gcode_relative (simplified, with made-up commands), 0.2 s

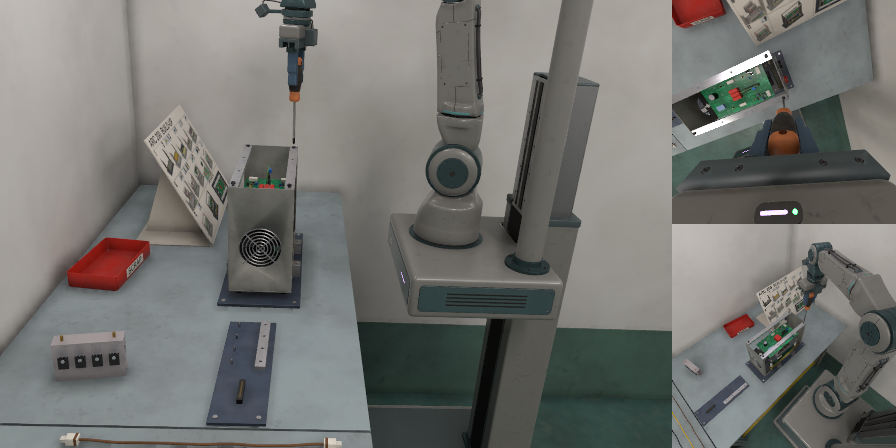R 410 -185 414, 0 0 -100, -30 -95 0, 31. Base. Camera 388 1250 639, -6 -92 -38, -100 4 6

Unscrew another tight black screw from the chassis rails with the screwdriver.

G91 G1 X-1.4 Y0.2 Z0.1 A0.0 B0.0 C-21.7 S21.7
